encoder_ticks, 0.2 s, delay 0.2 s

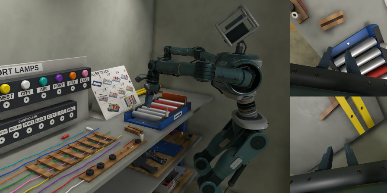R joints 111 66 -121 36 -75 90 -71, 429 -682 971, 0 0 -100, 63 -78 0, 30. L joints 105 43 -104 93 -86 80 67, 528 218 963, 15 -1 -99, 32 -95 6, 34. Torso joints 357. Base. Camera 449 1520 1365, 7 -96 -27, -100 -8 4
3313,2800,670,2458,1190,3072,1238,30,3239,2543,864,3105,1075,2954,2815,34,357,0,0,2048

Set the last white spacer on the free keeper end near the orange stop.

3313,2800,669,2459,1189,3073,1238,30,3226,2621,861,2991,1107,3015,2737,34,357,0,0,2048
